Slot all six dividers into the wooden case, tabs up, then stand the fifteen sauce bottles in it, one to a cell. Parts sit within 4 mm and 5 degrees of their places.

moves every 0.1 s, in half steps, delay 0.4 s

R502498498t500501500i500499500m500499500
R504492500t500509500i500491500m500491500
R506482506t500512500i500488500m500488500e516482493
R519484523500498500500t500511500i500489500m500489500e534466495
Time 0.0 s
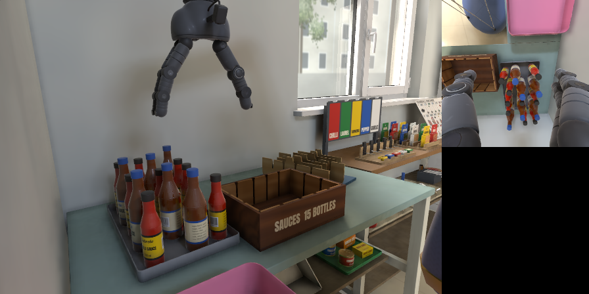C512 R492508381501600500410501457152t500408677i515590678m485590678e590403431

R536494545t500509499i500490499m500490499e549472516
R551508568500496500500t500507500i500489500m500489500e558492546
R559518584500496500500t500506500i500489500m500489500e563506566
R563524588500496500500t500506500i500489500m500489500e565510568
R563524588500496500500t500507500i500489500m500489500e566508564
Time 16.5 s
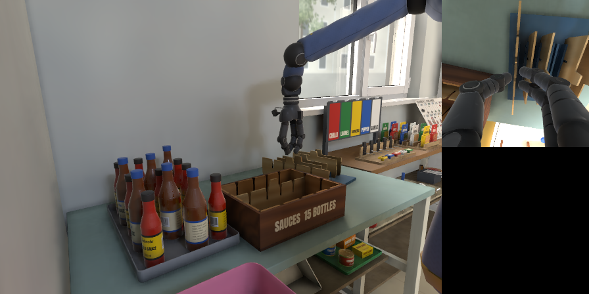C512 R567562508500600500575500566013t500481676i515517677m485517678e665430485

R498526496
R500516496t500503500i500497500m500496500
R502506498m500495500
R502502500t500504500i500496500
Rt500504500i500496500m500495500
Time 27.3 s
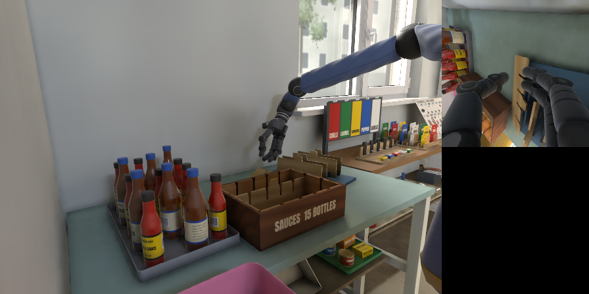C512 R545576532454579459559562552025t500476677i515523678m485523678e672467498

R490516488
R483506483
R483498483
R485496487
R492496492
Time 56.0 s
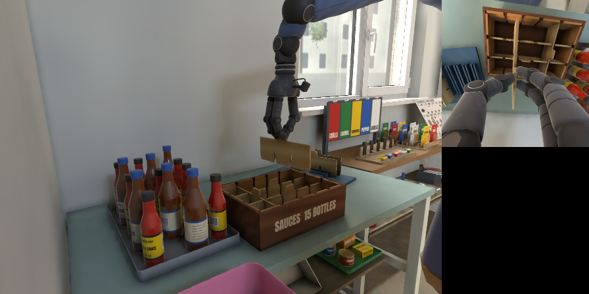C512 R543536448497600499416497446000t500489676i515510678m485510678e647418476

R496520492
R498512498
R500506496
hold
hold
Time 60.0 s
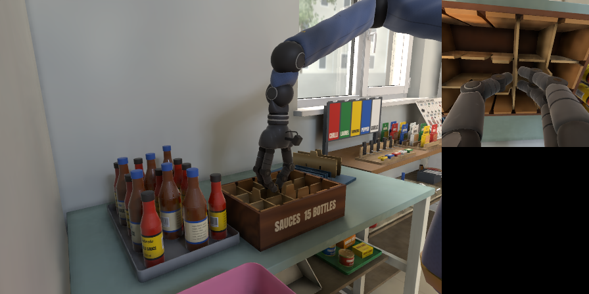C512 R537572437494600497414494449012t500482676i515517678m485516678e630440484

R511432514
R525438535500498498500e552462496
R540454561502496498500e566472501
R551478578502496498500e574488509
R557490590502496498500e579500515
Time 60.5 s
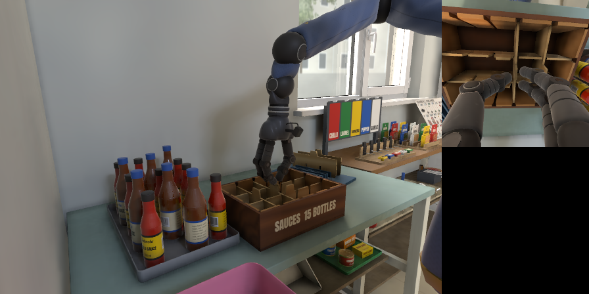C512 R538562439494600497414494449014t500481677i515517678m485517678e635435483

R562496594500494498500e577504513
R562496594502494498500e576504511
R562498592502494498500e570504507
R562496592502494498500e568504505
R562496592502494498500e564504504
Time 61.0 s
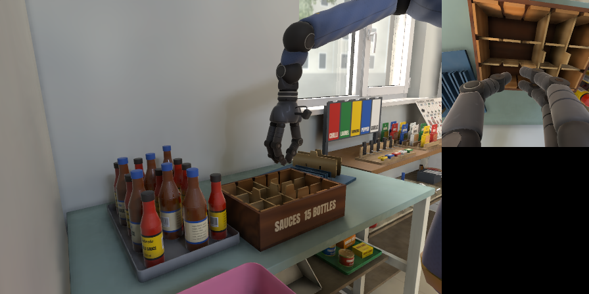C512 R553556462496600497417495445014t500481677i515518678m485517678e655430485

R562496592504496498500
R562496592504496498500
R560496592502494498500e548506500
R562496592502494496500e542502498
R562494594504494496500e540504498
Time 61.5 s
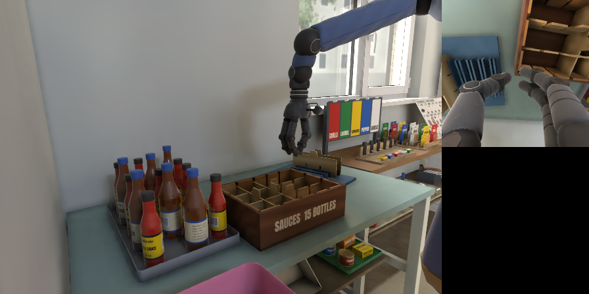C512 R568556485497600498419496441014t500481677i515518678m485517678e674431486

R562496592504494498500e538508499
R559498590502494498500e532508499
R559496588502496498500e526506499
R557496586504496498500
R545510568504496498500
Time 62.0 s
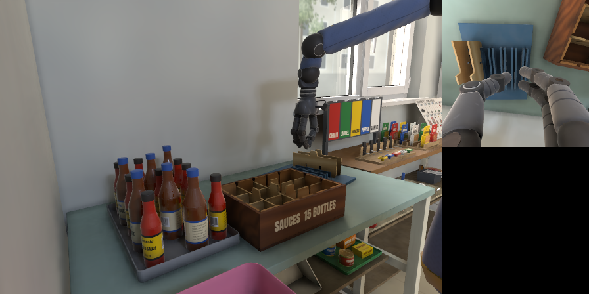C512 R585555510498600499423498437014t500481677i515518678m485517678e686432485

R530526547
R515530523502498498500
R504522508e499530514
R500512498e505532514
R500506496e506530512
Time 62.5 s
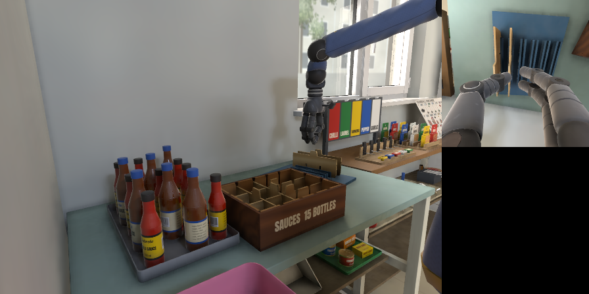C512 R598558530499600499425499434014t500481677i515518678m485517678e692435486

Re504520508
hold
hold
hold
R498506498
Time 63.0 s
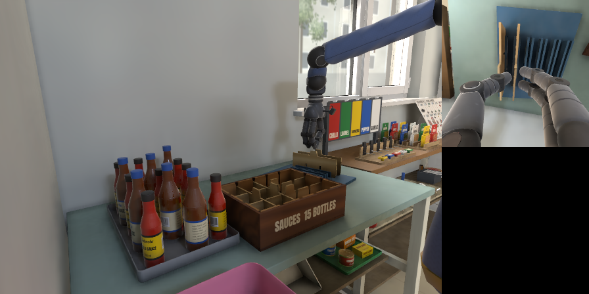C512 R599562532500600500425500434014t500481677i515518678m485517678e693441488

R498516498
R500526498
R500528498
R500522498
R498512496t500505500i500496500m500496500
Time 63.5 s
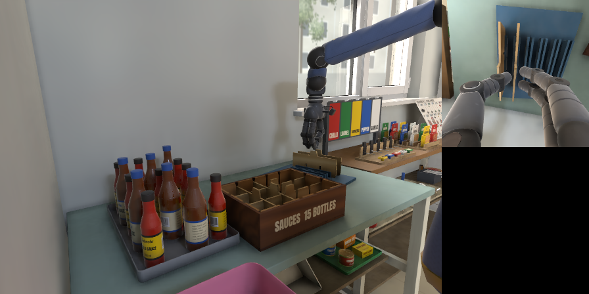C512 R598564532500600500425500434014t500481677i515518678m485517678e693442489

R498506496t500506500i500495500m500495500
Rt500506500i500495500
R500500498t500506500i500495500m500495500
Rt500506500i500495500m500495500
Rt500501500i500499500m500498500
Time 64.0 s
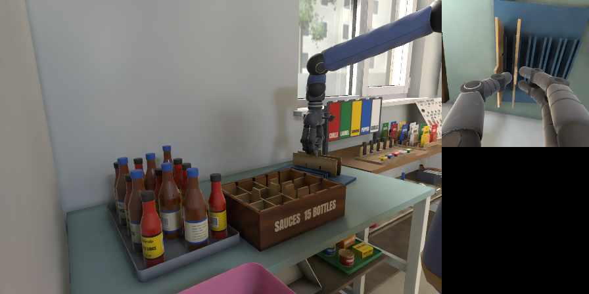C512 R598570532500600500425500434008t500484677i515515678m485515678e692445490

Rt500510495i500492497m500493497
R500496498t500520489i500484493m500485493
R500484498t500528484i500478489m500479489
R500468496
R498440496i500478489m500479490e500470488
R498416496e497458482
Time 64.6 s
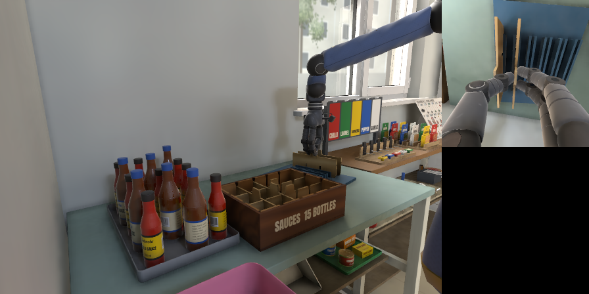C512 R598570532500600500425500434001t500488677i515512679m485511678e692445490

R496398494e499452480
R496400490e499456480
R485418477498502500500
R474442455
R461466431500504500500
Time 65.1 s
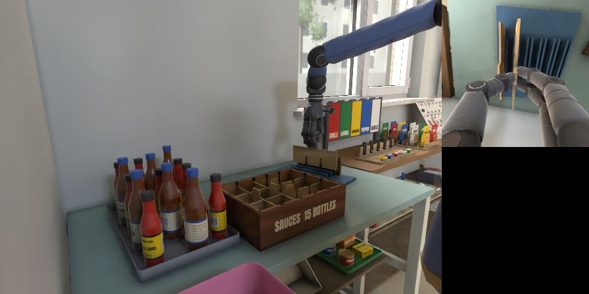C512 R598556532500600500425500434000t500490676i515511678m485511678e694436486

R451482414500506500500e482490499
R446490404498506500500e476492501
R444490402498504500500e474494501
R446490404498506502500e474496501
R446490404498506502500e470498503
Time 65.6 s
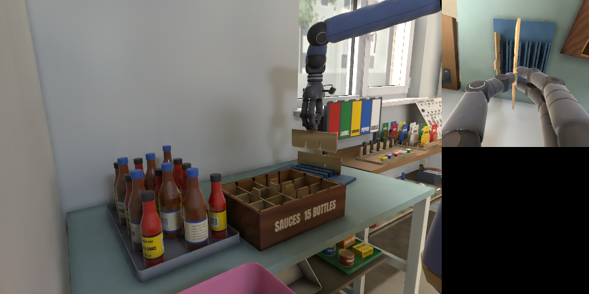C512 R592541521499600500424500436000t500490676i515511678m485511678e692429483

R444490402498506502500e466498503
R444492402496504502500e462498503
R444492402496504502500e458496502
R444492402498506502500e454496502
R446492404498506502500e452498500
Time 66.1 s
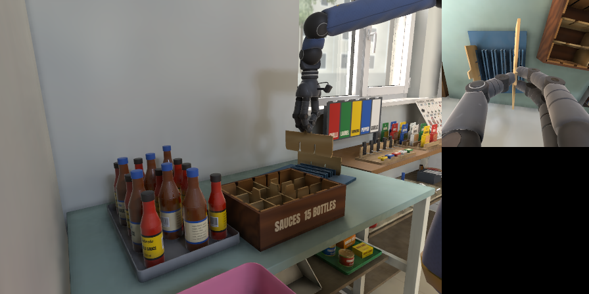C512 R578539496499600500420499440000t500490676i515511678m485511678e684426483

R446492406498506502500e450498500
R446492404496506502500e446496498
R446492404
R448494408498504502500
R451498416498504502500
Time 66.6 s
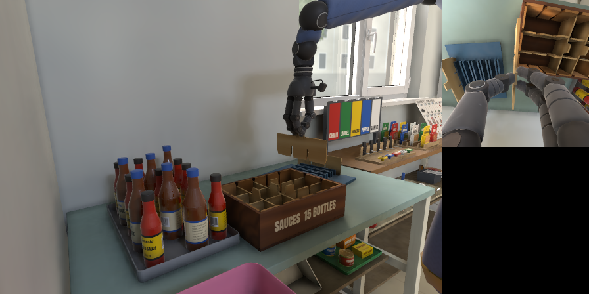C512 R564537471497600499417497444000t500490676i515511678m485511678e670424482

R466512439498504502500
R478526461e470516505
R489528482
R496518492
R500510496
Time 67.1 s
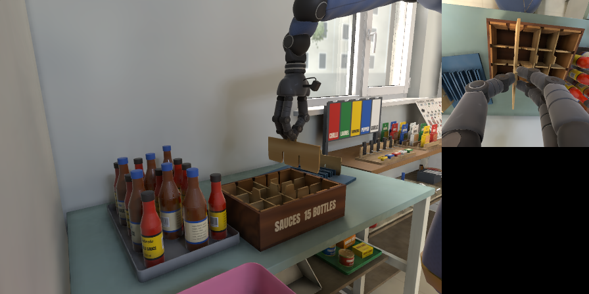C512 R551537448496600498415496447000t500490676i515511678m485511678e655423480

R500504498
hold
hold
hold
R498506498500502498500
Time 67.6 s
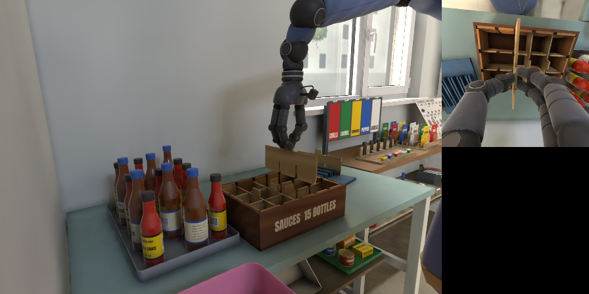C512 R549542444495600498415495448000t500490676i515511678m485511678e652425481

R498514498
R498524498
R498528498
R500530496
R500530496e492518508
R500540498e488522508
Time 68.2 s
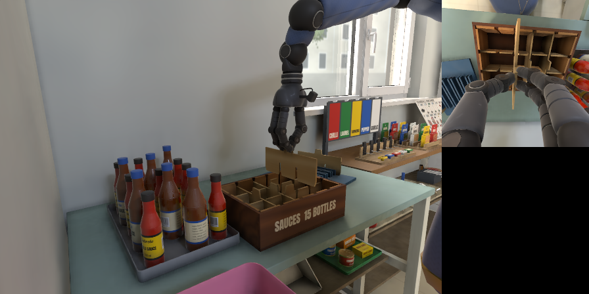C512 R549545445496600497414495449000t500490676i515511678m485511678e650427482

R500552498
R498560498
R500560498
R500554498
R500544496
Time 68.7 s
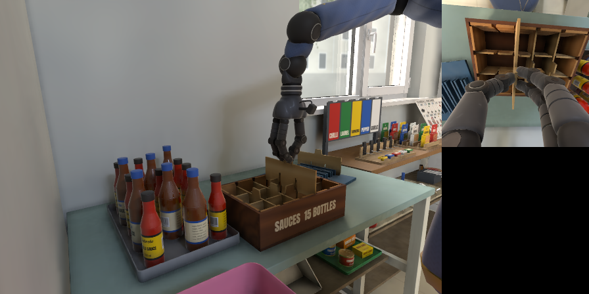C512 R549555445497600497414496449000t500490676i515511678m485511678e647433485

R498530496e490520506
R498520496t500520490i500483492m500484493
Rt500507497i500494498m500494498
Rt500499500i500501500m500501500
Rt500498500i500502500m500502500
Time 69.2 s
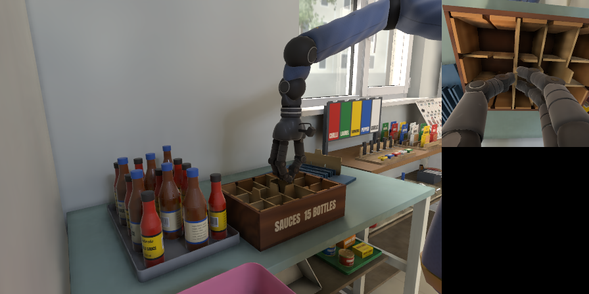C512 R549570445496600497414495449000t500490676i515511678m485511678e644442488

Rt500497500i500503500m500503500
Rt500496500i500504500m500504500
R500498498t500494500i500505500m500505500
Rm500503500
R500496498t500497500i500502500m500502500
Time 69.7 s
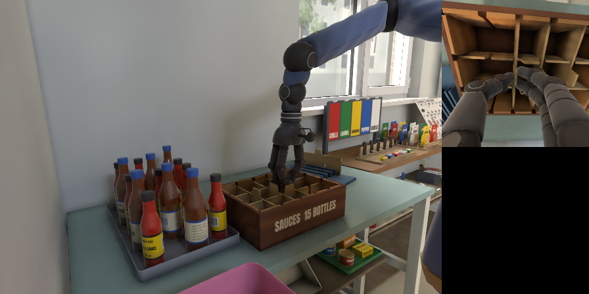C512 R549571445496600497414495449003t500487677i515513678m485513678e643443488

R500486498
R500472498
R502450504
R508432512e530460487
R521436533502498498500
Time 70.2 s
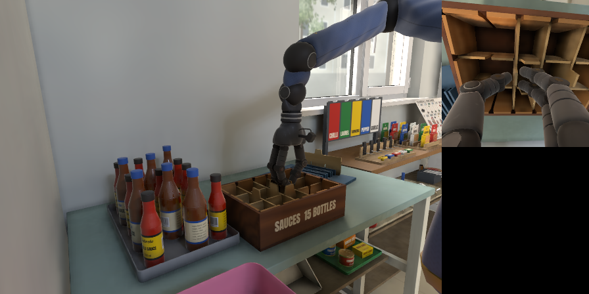C512 R549571445496600497414495449014t500481677i515517678m485517678e644442488

R536454557502496498500
R549476578500494498500
R555490590e580502507
R558496594502496498500e576502505
R556496592502494498500e570504503
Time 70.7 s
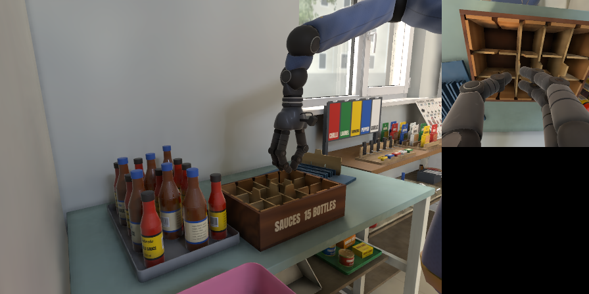C512 R553558450497600498415496448014t500481677i515517678m485517678e653434486

R555496590502494498500e566506503
R558496592502494498500e564506502
R558496594504496498500e560506500
R558496592504496498500e554506498
R555496590502494498500e550506498
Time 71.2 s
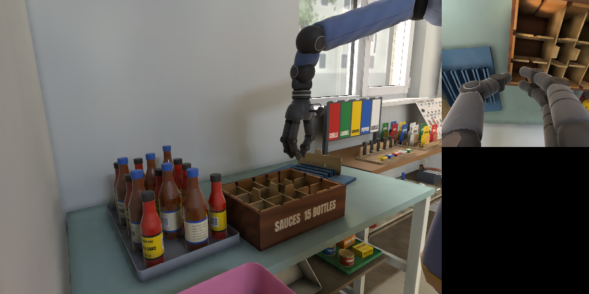C512 R567556474497600497418496443014t500481677i515517678m485517678e674434488

R558496592502494498500e546508498
R558496594504496498500e542508498
R558496592504496498500e536508499
R558496592502494498500e530508499
R558496592502494498500e524508499
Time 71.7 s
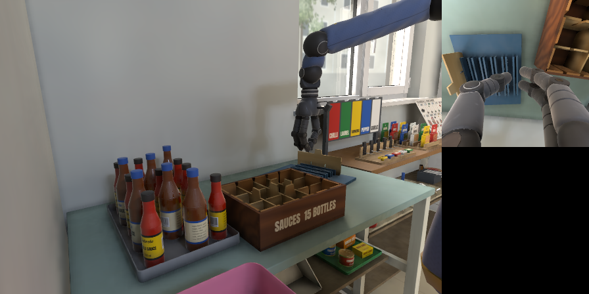C512 R582556499498600498421497439014t500481677i515517678m485517678e688436487

R555496588504496498500e518508499
R551496584504496498500e514508501
R541510567e506514506
R526524543502498498500
R513530522
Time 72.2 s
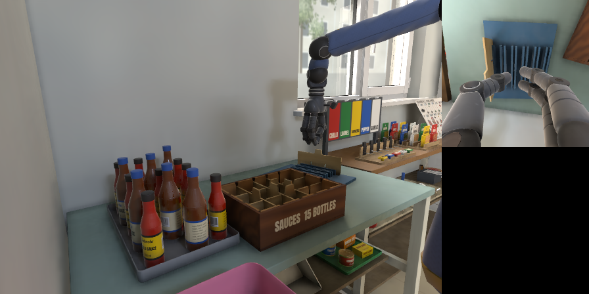C512 R598555525499600499423499436014t500481677i515517678m485517678e696437486

R504522506
R500512498
R500504496
R500500498
hold
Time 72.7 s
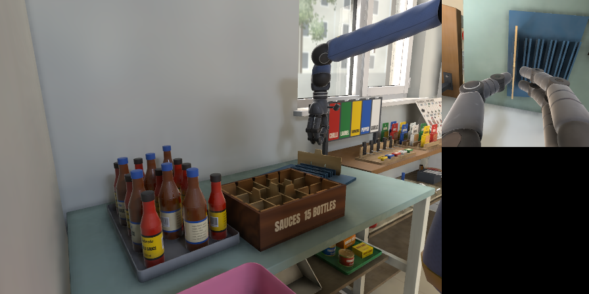C512 R606561538500600499425500434014t500481677i515517678m485517678e697440488

hold
hold
R498506498
R498516498
R498526498
R500530500
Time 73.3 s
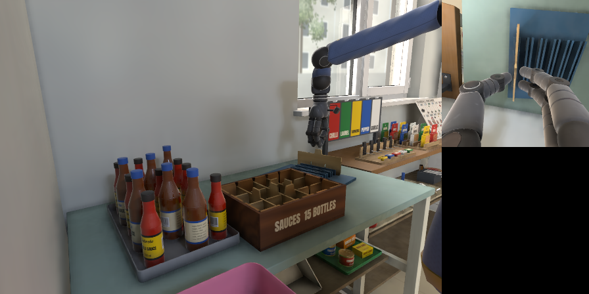C512 R606562538500600500425500434014t500481677i515517678m485517678e697441488

R500524498
R498514498t500504500i500495500m500496500
R498506496502498502500t500505500m500495500
Rt500505500i500494500m500495500
R500500498500500500500t500505500i500494500m500495500
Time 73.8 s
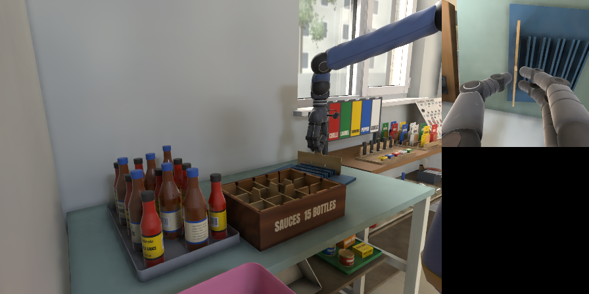C512 R606569539501600500425500434014t500481677i515517678m485517678e696445490

Rt500505500i500494500m500495500
Rt500501500i500499500m500495500
Rt500505497i500495497m500496498
R500496496t500516492i500487494m500489494
R500484496t500526486i500480490m500482490e498492496
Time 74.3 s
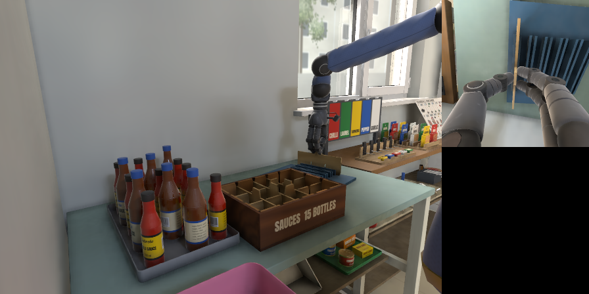C512 R606570539500600500425500434002t500487677i515511679m485511679e697446490

R500464498t500527485i500479490m500481490
R500432498m500481491
R498408496
R496396492t500525486e501452480
R493400486e497450478
R481418465500502500500
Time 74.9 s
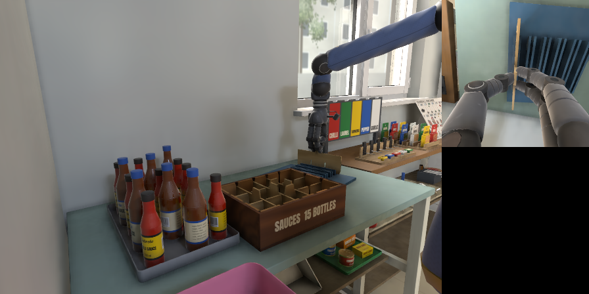C512 R606566539500600500425500434000t500489676i515510678m485510677e697442488

R468446441498504500500
R457472418498504500500
R450484404498506500500e490492498
R446490396498506502500e486492499
R444490394498506502500e482494501
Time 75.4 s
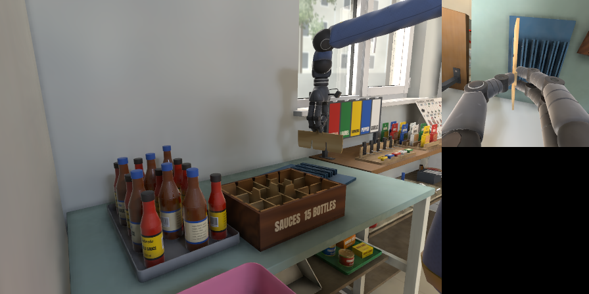C512 R603543534499600500424500434000t500489676i515510678m485510677e698431483

R446492394498506502500e478496503
R446492396498506502500e474496503
R446492398496506502500e470496503
R446492396496506502500
R446490396496506502500
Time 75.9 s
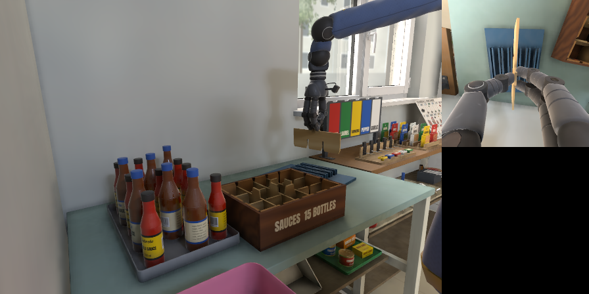C512 R590539509498600500421499439000t500489676i515510678m485510677e694427482

R444490396498506502500
R444490396498506502500e452492500
R446492396496506502500e448490498
R448492398496506502500e448492498
R450494406e446496500
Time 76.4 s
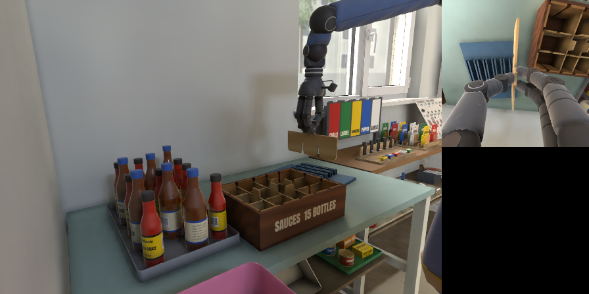C512 R577538482497600499418497443000t500489676i515510678m485510677e684425482

R461510427498504502500e454508506
R474524449e466518511
R487528472e482522513
R494522488e492520510
R498512496498500500500e500514508
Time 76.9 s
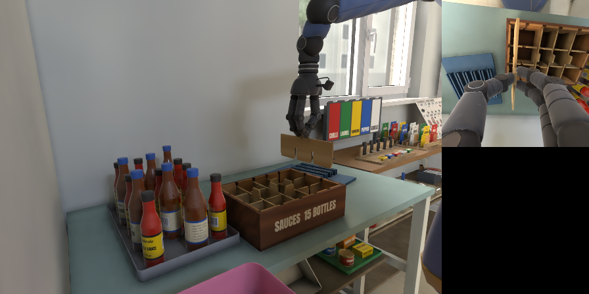C512 R564537456496600498415496447000t500489676i515510678m485510677e669422481

R500506498
hold
hold
R498498496
hold
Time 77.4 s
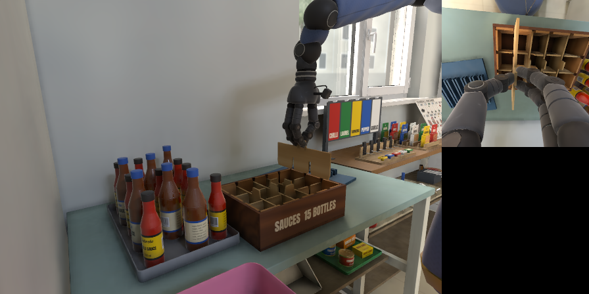C512 R561543452496600497415495448000t500489676i515510678m485510677e665425483

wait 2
R498504498500502500500
R498514498498502500500
R498524498
R500528498
R500530498
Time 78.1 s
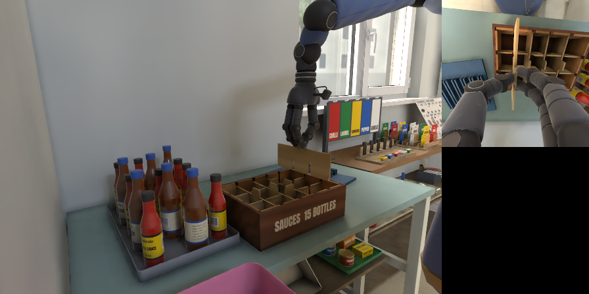C512 R561543452496600497414495449000t500489676i515510678m485510677e665426483

R500532496
R498540498e492526512
R498550498e491530514
R500560498e489540518
R500562498e489542518
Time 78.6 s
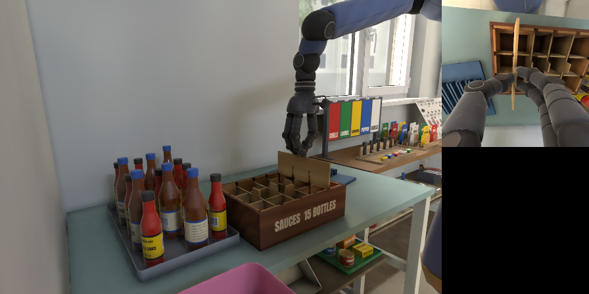C512 R561551452496600496414494449000t500489676i515510678m485510677e664431486

R500556498t500524487i500478489m500480490e491538516
R498544498
R500530496
R500520496t500519490i500484492m500485493
R500508498t500507497i500494498m500495498
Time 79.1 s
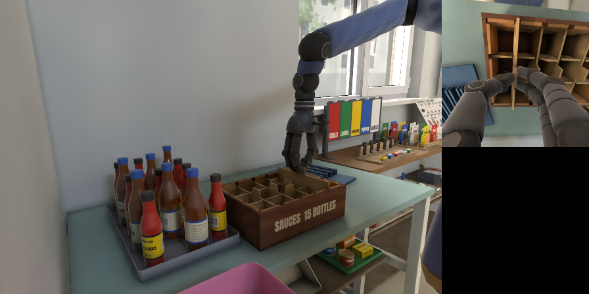C512 R561567452496600496414494449000t500489676i515510678m485510677e659440489

Rt500499500i500501500m500501500
Rt500498500i500502500m500502500
Rt500497500i500503500m500503500
Rt500496500i500504500m500504500
Rt500495500i500506500m500505500
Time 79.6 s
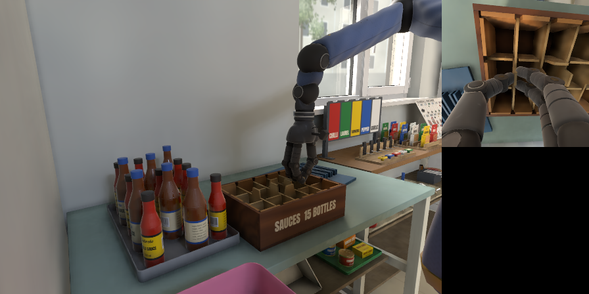C512 R561572452495600496414494449001t500488676i515511678m485511678e658443491

Ri500504500
R500494496
R500486496i500501500
R500474498
R498452498502500498500
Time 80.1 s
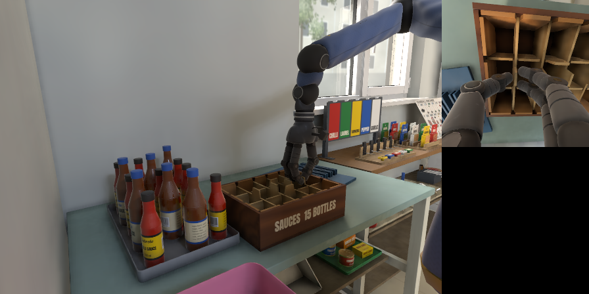C512 R561572452495600496414494449012t500482676i515517678m485516678e658444491

R498432498e507452480
R498414496504500498500
R498406496504500496500
R498404496
R498410496502500496500e511444470
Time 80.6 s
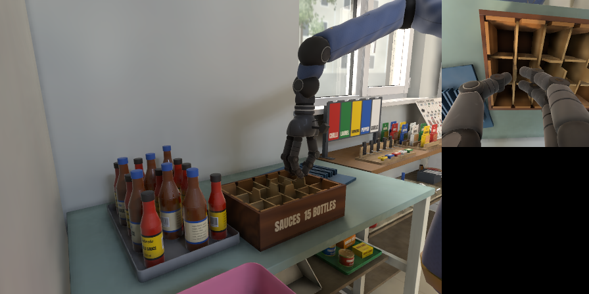C512 R561563452496600497414495449014t500481676i515517678m485517678e660437488

R500424498502500496500
R498442496502500496500t500495501i500505500m500505501
R498462496t500488501i500512500m500512501
R500478498i500511500m500511500
Rt500493500
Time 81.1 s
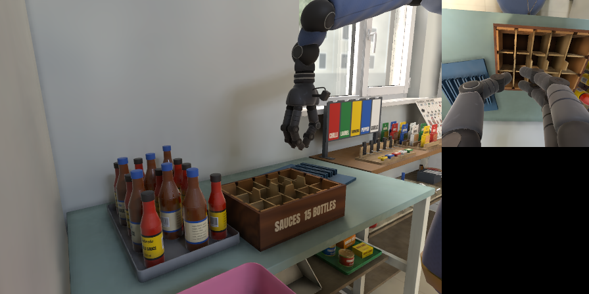C512 R561540452499600500414499449014t500481676i515517678m485517678e663422481

R498496498
hold
hold
B500500501
B499499509
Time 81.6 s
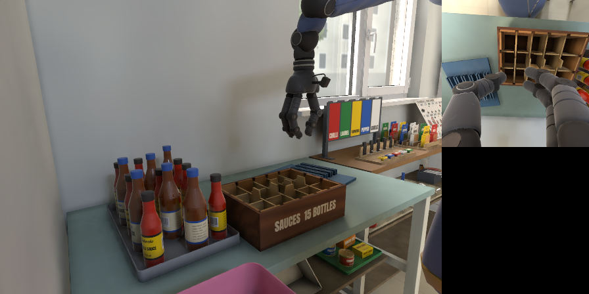C512 R561534452500600500414500449036t500470677i515529678m485528678e663419479

B497498524
B494496542
B492494556
B491493564
B491493569
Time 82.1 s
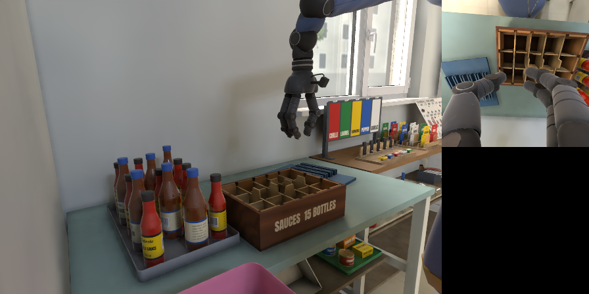C512 R558535450500600500416500446036t500470677i515529678m485529678e659419480

B491493568
B492493561
B493495550
B496497535
B498498517
